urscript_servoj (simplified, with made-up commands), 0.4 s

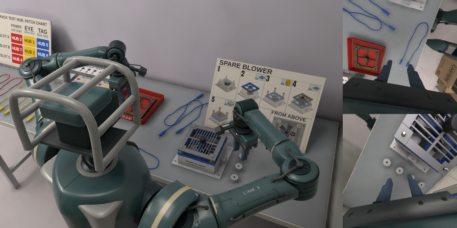R joints 99 38 -100 95 -83 84 -95, 487 -163 96, 0 2 -100, 48 88 2, 40. L joints 128 64 -107 115 -68 98 -27, 378 279 223, 1 0 -100, -98 -22 -1, 42. Torso joints 366. Base. Camera -224 -486 968, 56 50 -66, 62 -78 -7
right: servoj([1.7306, 0.6617, -1.7496, 1.6613, -1.4443, 1.4658, -1.6551])
right: rq_move(161)
left: servoj([2.2288, 1.1089, -1.8735, 2.0155, -1.1915, 1.7080, -0.4641])
left: rq_move(158)
set_torso([0.366])
set_base([0.000, 0.000, 0.0000])

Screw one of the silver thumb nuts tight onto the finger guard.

right: servoj([1.6655, 0.6564, -1.7771, 1.6574, -1.5026, 1.4038, -1.6481])
